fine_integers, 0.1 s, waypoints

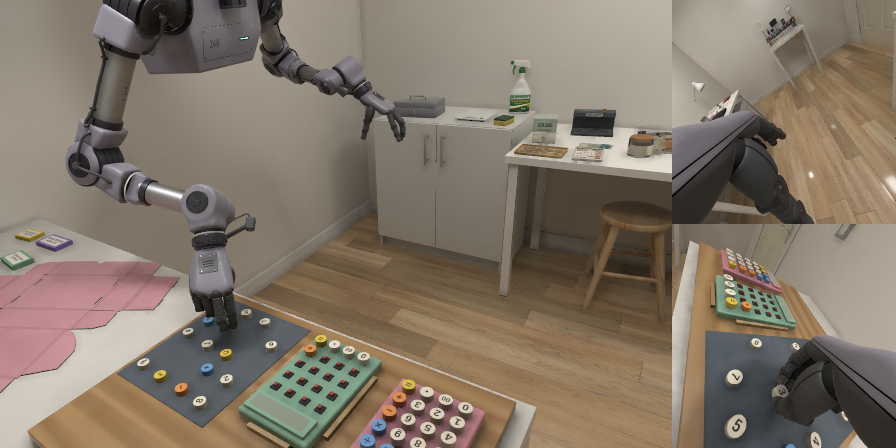R 277 -420 58, 0 0 -100, 56 -83 0, 14, tips 15 34 124, 22 62 125, 5 62 125, -11 40 62, -27 38 56. L 325 366 202, 0 0 -100, -100 0 0, 96, tips 15 12 123, 26 -105 124, 5 -106 125, -16 -106 122, -40 -102 103. Base. Camera 800 -1012 588, -39 82 -42, 91 40 -8
27728,-42004,5782,-29996,-9195,-36,1378,1480,3364,12385,2182,6240,12526,500,6242,12490,-1139,4012,6209,-2713,3770,5619,32502,36578,20191,-22214,22212,4,9600,1501,1197,12309,2592,-10542,12444,500,-10618,12530,-1611,-10633,12168,-3972,-10202,10319,0,0,0

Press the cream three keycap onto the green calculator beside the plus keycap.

30125,-42536,6327,-29960,-9332,-7,22,1606,4343,12077,2083,5563,12312,500,5763,12363,-1135,4011,6091,-2712,3770,5461,32530,36559,20291,-22216,22210,-6,9600,1500,1194,12310,2592,-10540,12445,500,-10616,12531,-1611,-10632,12169,-3972,-10201,10319,13,-12,4
